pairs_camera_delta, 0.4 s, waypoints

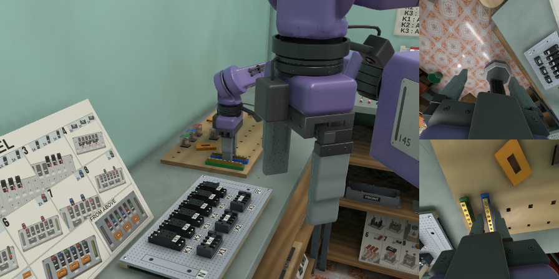R 55 42 1226, 0 92 40, 34 -37 86, 27. L 90 47 452, -1 92 39, -28 -38 88, 94. Camera 549, 1 -92 -39

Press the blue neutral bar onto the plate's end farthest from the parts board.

R: position x=+1 y=+4 z=+2 rotation rx=-0.1 ry=+0.0 rz=+0.1 | L: position x=+0 y=+0 z=+0 rotation rx=+0.0 ry=-0.1 rz=+0.0
